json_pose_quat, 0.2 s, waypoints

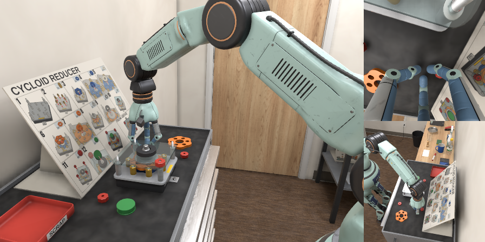R 527 -320 975, -1 0 -100, 97 -25 -1, 15, tips 0 -16 146, 14 6 146, -14 6 145. Base. Camera 222 431 1380, 22 -90 -37, -97 -24 0
{"arm": {"position": [0.527, -0.320, 0.975], "rotation": [0.003, -0.792, -0.611, 0.006], "gripper": 0.015, "thumb": [0.000, -0.016, 0.146], "index": [0.014, 0.006, 0.146], "middle": [-0.014, 0.006, 0.145]}, "base": [0.000, 0.000, 0.000]}

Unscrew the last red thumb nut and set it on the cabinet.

{"arm": {"position": [0.528, -0.320, 0.976], "rotation": [0.003, -0.791, -0.611, 0.006], "gripper": 0.019, "thumb": [0.000, -0.017, 0.147], "index": [0.015, 0.009, 0.147], "middle": [-0.015, 0.009, 0.146]}}
